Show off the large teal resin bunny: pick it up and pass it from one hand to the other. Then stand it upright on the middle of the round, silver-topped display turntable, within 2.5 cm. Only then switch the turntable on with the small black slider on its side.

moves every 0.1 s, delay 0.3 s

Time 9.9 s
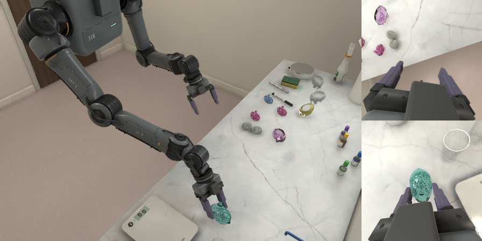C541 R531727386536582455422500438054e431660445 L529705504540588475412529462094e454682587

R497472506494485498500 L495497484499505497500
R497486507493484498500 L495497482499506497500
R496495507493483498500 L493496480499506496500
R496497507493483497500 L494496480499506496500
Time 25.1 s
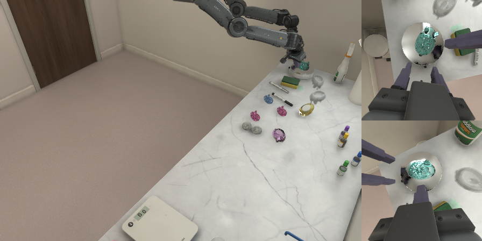C541 R675718622542585532560500420000e571648600 L676718647517590460418491443045e593665715

R501505501 L498520501
R502503501 L502514500
L502506500500500500500
L500501500
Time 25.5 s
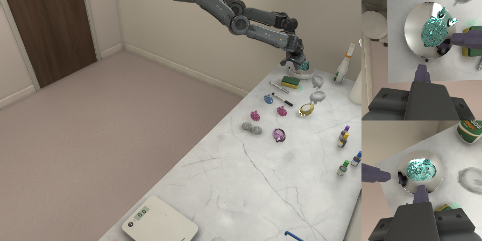C541 R676722623542585531560500420000e573646602 L672725650512595470431486429000e592665714

hold
hold
hold
R499502500 L500501499
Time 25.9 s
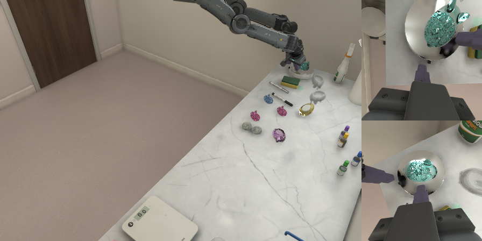C541 R677723624542585531560500420000e574646603 L673729650512595470431486429000e593665714

R498505500 L501503499
R497508500 L501505499
R495511501 L501506499
R492516501 L501507499
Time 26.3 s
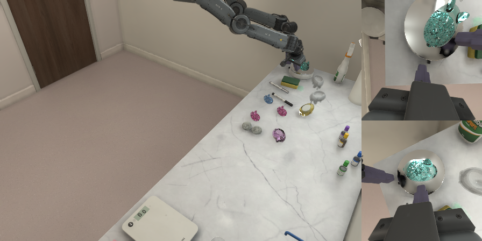C541 R677724623542585531560500420000e574646603 L672729650512595470431486429000e593665714

R489520502 L500507499
R488523503 L499506500
R487525503 L498504500
L496503500
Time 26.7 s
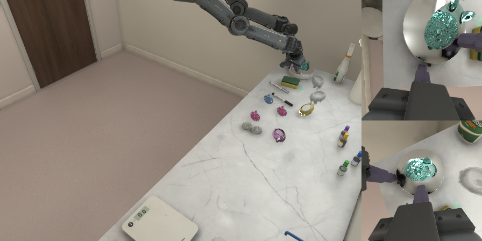C541 R677724623544584532560499420000e573647602 L674732649512595470431486429000e594664714

L494502499
L492502496
L491501495
L490501494
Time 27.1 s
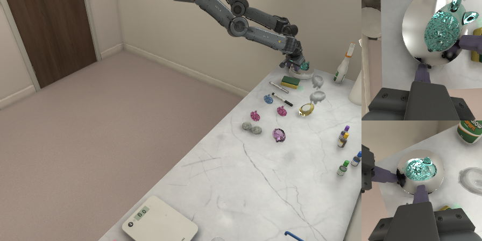C541 R677724623545584532560498420000e571649602 L674733648512595470431486429000e595663714

L489501493
L490501495
L491502496
hold
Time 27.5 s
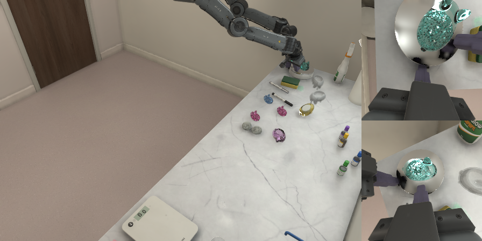C541 R677724623545584532560498420000e571649602 L672733645512595470432487428000e594663713

hold
hold
R490519503 L497501502
R492512502 L499498508
R493497499 L496488518
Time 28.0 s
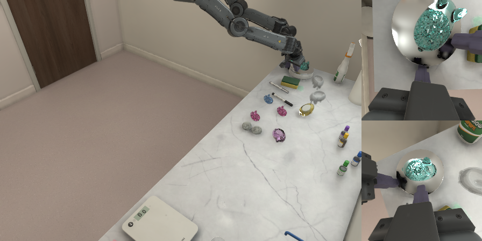C541 R677724623545584532560498420000e571649601 L671733645513595471432487428000e593664713

R492480495 L491477526
R491460490 L486471529
R485453486500500500540 L487467528500500500540
R480454484500500501540 L488474524500500501540
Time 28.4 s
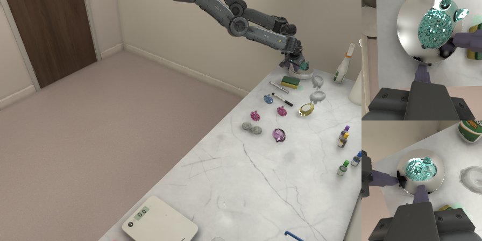C541 R675724623543585531560500420000e571649601 L671731648512595470431486429000e592666714

R479457486500500501540 L491484516500500501540
R485465489500500500540 L496492508501500500540
R490477492500500500540 L499497503501500500540
R495488497500500500540 L500500501500500500540
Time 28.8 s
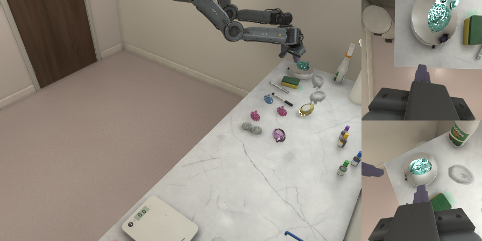C541 R669705617542585531559500419000e565652593 L665718660512595470431486429000e581672714

R499496499500500500540 L500500500500500500540
R500501500500499501540 L500501500500500500540
R500501500500499501536 L500501499500500500532
R500500500500500500500
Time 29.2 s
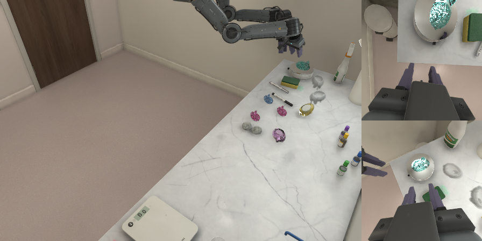C541 R664693614543585530559499419043e563652589 L664715662512595470431486429048e579672713

L500500500
hold
hold
hold
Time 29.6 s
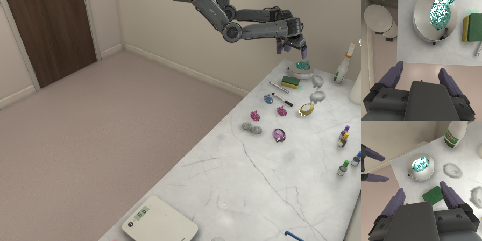C541 R664693614542585531559500420094e564651589 L664716662512595471431486428094e579672714

hold
hold
hold
hold
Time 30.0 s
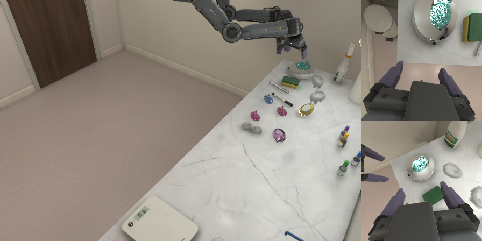C541 R664693614542585531559500419094e563651589 L664716662512595471431486428094e579672713

hold
hold
hold
hold
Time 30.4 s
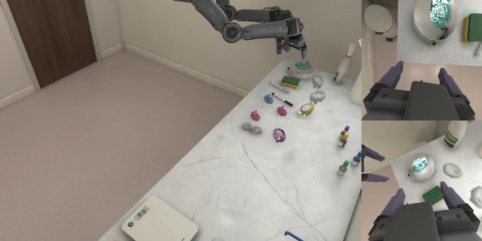C541 R664693614542585531559500419094e563651589 L664716662512595471431486428094e579672713

hold
hold
hold
hold
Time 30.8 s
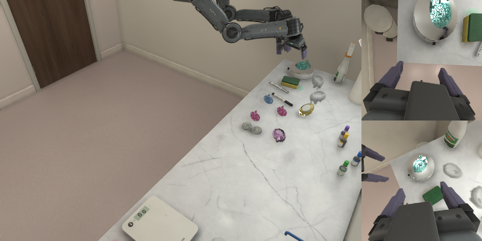C541 R664693614542585531559500419094e563651589 L664716662512595471431486428094e579672713

hold
hold
hold
hold
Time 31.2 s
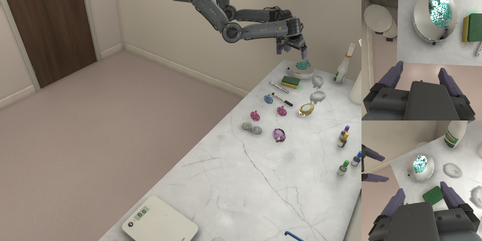C541 R664693614542585531559500419094e563651589 L664716662512595471431486428094e579672713

hold
hold
hold
hold
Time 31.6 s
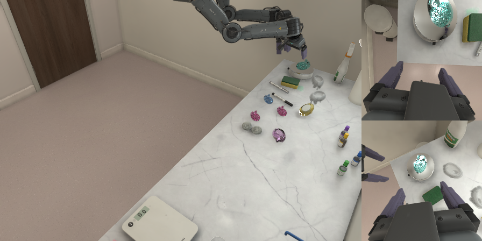C541 R664693614542585531559500419094e563651589 L664716662512595471431486428094e579672713

hold
hold
hold
hold
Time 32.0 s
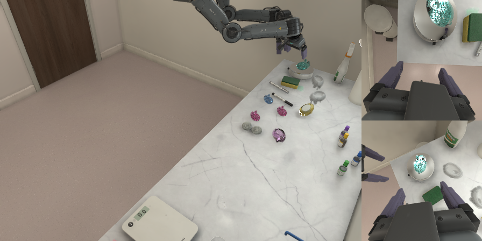C541 R664693614542585531559500419094e563651589 L664716662512595471431486428094e579672713

hold
hold
hold
hold
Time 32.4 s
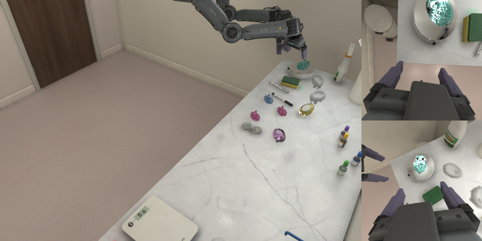C541 R664693614542585531559500419094e563651589 L664716662512595471431486428094e579672713

done
